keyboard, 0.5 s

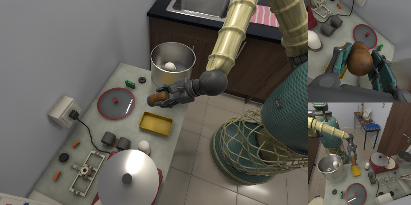R 36 553 373, -67 71 22, 9 -22 97, 50. Camera 805, 0 85 53, 100 0 0

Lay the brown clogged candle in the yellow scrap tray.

> a6 f122 s20 k7 e9 j22 x10
